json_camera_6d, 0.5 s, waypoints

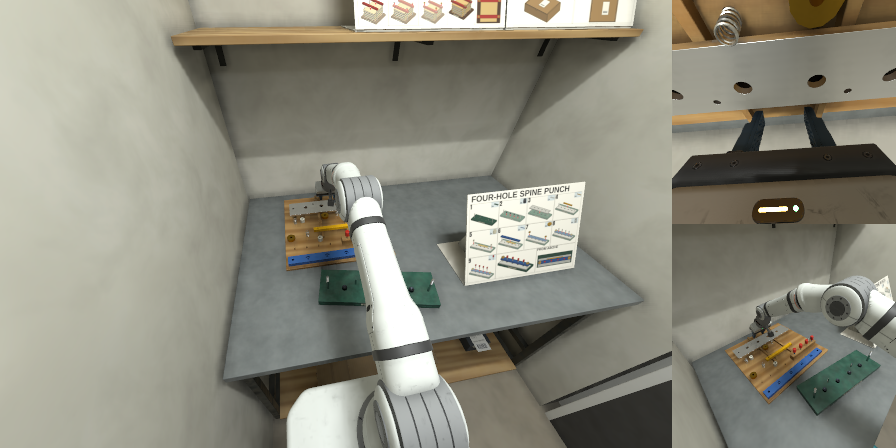R -39 -126 1104, -10 27 96, -99 11 -13, 50. Base. Camera 692, 0 -74 -67
{"arm": {"position": [-0.039, -0.126, 1.104], "rotation": [0.142, 0.956, -0.255, -0.985, 0.112, -0.130], "gripper": 0.050}, "base": [0.000, 0.000, 0.000]}

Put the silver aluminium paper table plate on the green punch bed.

{"arm": {"position": [-0.035, -0.136, 1.074], "rotation": [-0.342, 0.849, -0.403, -0.937, -0.340, 0.080], "gripper": 0.089}, "base": [0.000, 0.000, 0.000]}
